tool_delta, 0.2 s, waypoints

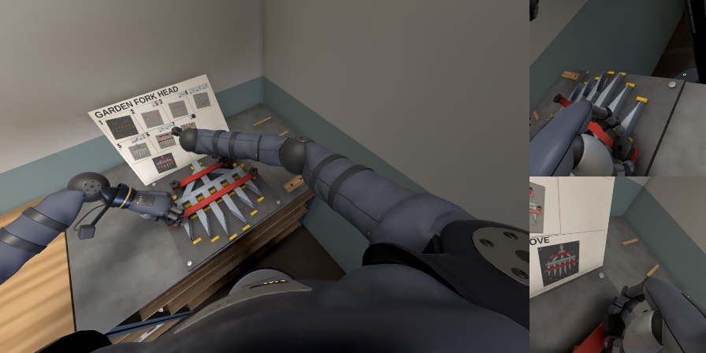R -169 562 473, 0 100 1, 51 0 86, 28, tips 12 23 124, 25 65 125, 5 67 126, -10 42 56, -22 42 50. L -313 560 207, 0 100 0, -100 0 -6, 38, tips 15 -20 124, 24 -73 126, 7 -73 125, -10 -40 66, -21 -39 60. Base. Head -14 56. Camera 1476, 0 83 56, 100 0 0

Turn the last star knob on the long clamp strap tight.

R499499498500500500505t501498500i500504500m500504500r500500500l500500500 L500500500500500500499t500500500i500500500r500500499l500500500 B500500500
